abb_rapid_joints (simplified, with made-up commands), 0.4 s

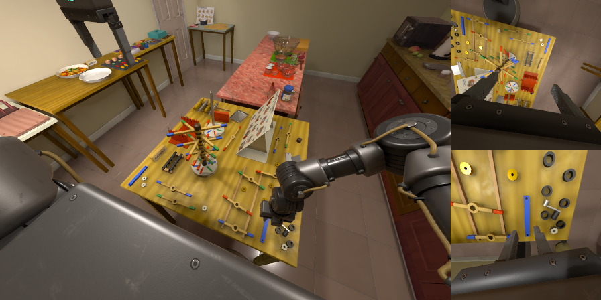R joints 89 1 -128 118 -56 -17 11, 347 -74 117, 0 0 -100, 19 -98 0, 32. L joints -12 147 16 93 -81 55 113, 419 475 616, 0 0 -100, 0 100 0, 110. Torso joints 932. Base. Head 22 51. Camera 121 29 763, 59 24 -77, 38 -92 0
T_ROB_R: MoveAbsJ [89.4,0.7,-127.9,117.5,-55.5,-16.8,10.7], v10, fine, tool0;
T_ROB_R: g_MoveTo 32.0;
T_ROB_L: MoveAbsJ [-11.6,146.8,15.8,93.3,-80.5,54.7,112.8], v10, fine, tool0;
T_ROB_L: g_MoveTo 110.0;
Set_torso [932.4];
Set_base [0.0,0.0,0.0];
Set_head [22.4,50.5];

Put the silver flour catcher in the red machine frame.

T_ROB_R: MoveAbsJ [83.0,2.0,-127.6,113.5,-56.9,-20.7,17.6], v100, fine, tool0;
T_ROB_L: MoveAbsJ [-11.6,146.7,15.8,93.4,-80.5,54.5,112.9], v10, fine, tool0;
